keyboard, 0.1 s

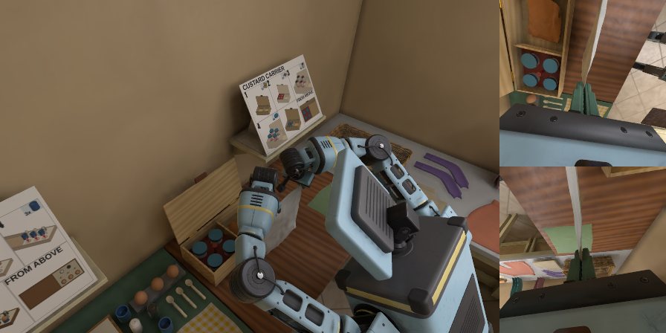R 210 858 895, 32 88 36, -81 6 58, 2. L 47 861 713, -1 100 1, 75 1 -66, 2. Base. Camera 1141, 0 65 76, 100 0 0

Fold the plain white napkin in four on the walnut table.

R> a4 f3 w3 x2 L> a4 f3 w3 x1
